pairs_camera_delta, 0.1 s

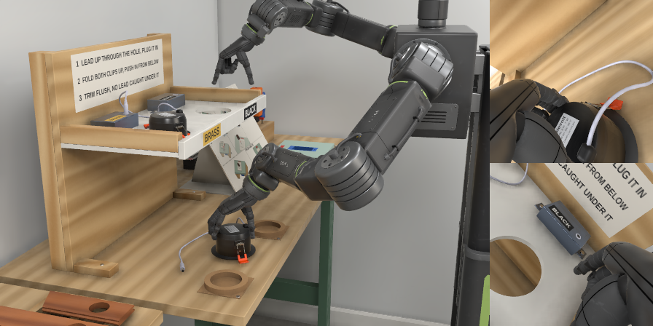R -33 -214 1564, 1 96 28, -99 -3 15, 60, tips 12 -10 103, 13 88 104, 5 36 62, -9 34 55, -18 33 50. L -25 162 1382, 2 96 28, 99 2 -12, 73, tips 12 2 105, 18 -83 105, 3 -84 105, -11 -80 102, -24 -80 90. Base. Camera 588, -1 -96 -28

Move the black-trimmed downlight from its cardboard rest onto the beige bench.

R: position x=+0 y=+0 z=+0 grip=+1 thumb thumb_x=+0 thumb_y=+0 thumb_z=+0 index index_x=+0 index_y=+2 index_z=+0 middle middle_x=+0 middle_y=+0 middle_z=+0 ring ring_x=+0 ring_y=+0 ring_z=+0 little little_x=+0 little_y=+0 little_z=+1 | L: position x=+0 y=-1 z=+0 grip=-13 thumb thumb_x=+0 thumb_y=-1 thumb_z=+0 index index_x=+0 index_y=+0 index_z=+0 middle middle_x=+0 middle_y=+0 middle_z=+0 ring ring_x=+0 ring_y=+0 ring_z=+0 little little_x=+0 little_y=+0 little_z=+0 | base forward=+0 left=+0 turn_left=+0.0
